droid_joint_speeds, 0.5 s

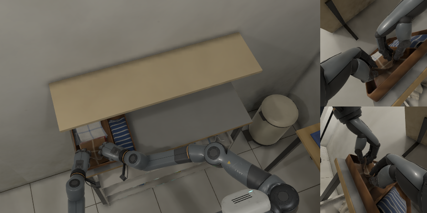R joints 80 -5 -106 51 4 -27 107, 593 324 48, 33 28 -90, 67 60 43, 3, tips 17 38 124, 24 58 124, 6 56 125, -13 56 121. L joints 4 73 -30 87 -26 10 94, 604 401 51, 42 -14 -90, -85 27 -44, 3, tips 17 -38 123, 25 -58 125, 6 -56 124, -13 -56 121. Torso joints 575. Base. Camera 18 291 1501, 44 -19 -88, -34 -94 3

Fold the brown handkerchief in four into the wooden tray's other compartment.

[0.07, 0.08, 0.03, 0.15, 0.07, -0.07, -0.05, 0.79, -0.001, -0.006, 0.000, 0.000, -0.002, 0.003, 0.000, 0.007, -0.001, 0.001, 0.008, 0.000, -0.03, 0.08, 0.03, 0.06, 0.03, 0.00, 0.04, 0.78, -0.001, 0.008, 0.003, 0.000, 0.000, 0.004, 0.000, -0.007, 0.002, 0.000, -0.008, 0.000, 0.000, 0.000, 0.000, 0.000]
